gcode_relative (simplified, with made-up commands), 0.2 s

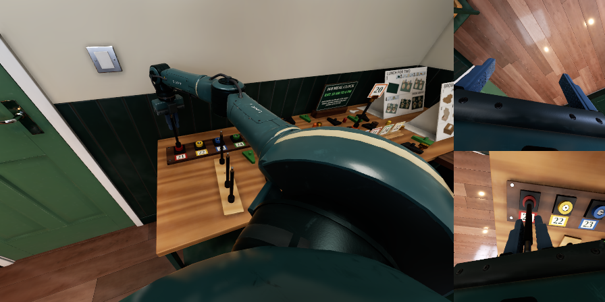R 620 -396 155, 1 1 -100, -24 -97 -1, 19. L 291 439 221, 0 0 -100, -12 99 0, 110. Base. Head -53 40. Camera 81 -68 503, 46 -61 -64, -80 -60 0

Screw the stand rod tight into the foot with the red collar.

T1 G91 G1 X-0.1 Y-0.3 Z0.1 A-0.5 B0.0 C25.8 S19.1
